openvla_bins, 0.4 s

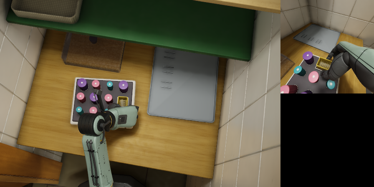R -68 51 1377, -15 -18 97, 98 10 17, 30, tips 20 22 149, 19 89 150, 8 52 84, -14 50 73. Base. Camera 2273, 0 -26 -97

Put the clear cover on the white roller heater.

127 116 94 135 126 120 62 128 129 128 128 128 128 127 128 131 128 127 132 128 128 128
